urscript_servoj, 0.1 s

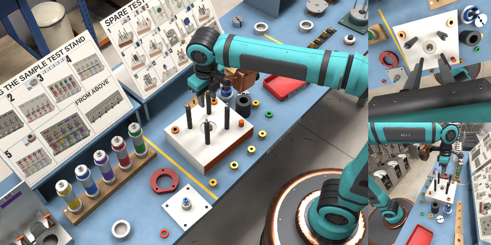R joints -8 -10 103 0 87 -154, 551 66 222, 0 0 -100, -32 -95 0, 38. Camera 134 782 1216, 35 -49 -80, -86 -50 -7
servoj([-0.1316, -0.1715, 1.8004, 0.0044, 1.5140, -2.6823])
rq_move(167)

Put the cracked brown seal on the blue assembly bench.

servoj([-0.1321, -0.1704, 1.8112, 0.0016, 1.5003, -2.6806])
